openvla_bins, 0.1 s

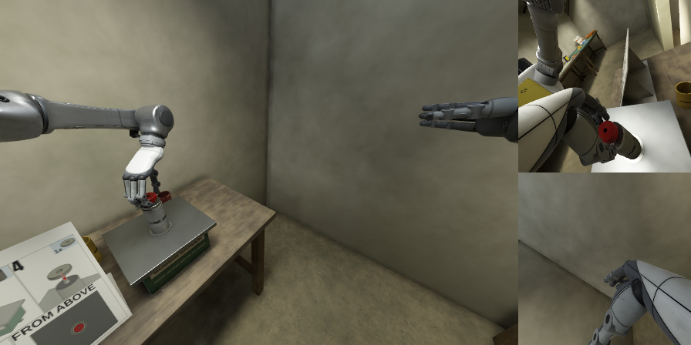R 376 -132 377, -78 -21 59, 62 -27 74, 104, tips 9 -10 133, 25 112 135, 7 113 135, -11 113 131. L -332 71 519, 0 87 49, 12 -48 87, 46, tips 13 -19 134, 25 -82 136, 7 -82 136, -11 -83 132. Base. Camera 1302, 0 -87 -50

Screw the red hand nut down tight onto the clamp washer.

128 128 128 128 128 128 255 128 128 128 128 128 128 128 128 128 128 128 128 128 128 128 128 91 107 114 128 128 128 128 128 128 128 128 128 128 128 128 128 128 128
